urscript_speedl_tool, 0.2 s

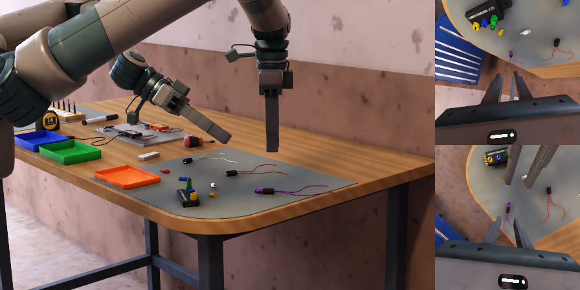R 110 377 1523, 1 100 0, 12 0 99, 36. L 5 363 1545, 80 55 -23, 11 25 96, 36. Camera 1333, -1 24 97, 100 3 0

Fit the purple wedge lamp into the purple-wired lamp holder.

speedl(in_tool([0.001, 0.002, -0.003, 0.00, 0.00, 0.00]), a=5) # right
rq_move(183) # right
speedl(in_tool([-0.002, 0.001, 0.000, 0.00, 0.00, 0.00]), a=5) # left
rq_move(184) # left
